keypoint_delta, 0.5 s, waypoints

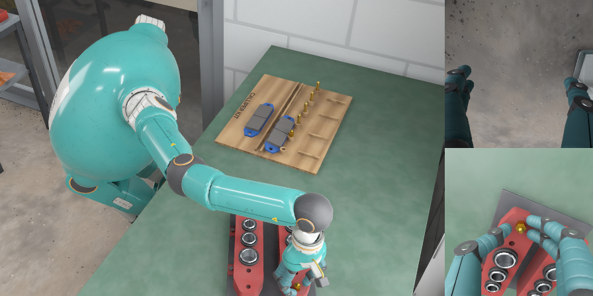R 159 892 540, 0 100 0, -93 0 -37, 20, tips 0 -19 146, 12 19 146, -12 19 147. L -261 1595 1588, 0 100 0, 10 0 -100, 126, tips 0 75 145, 12 -74 147, -12 -74 147. Base. Camera 1812, 0 68 73, 100 0 0

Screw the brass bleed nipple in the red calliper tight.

R498500501462499530538499470t500499500i500500500m500500500 B500500500
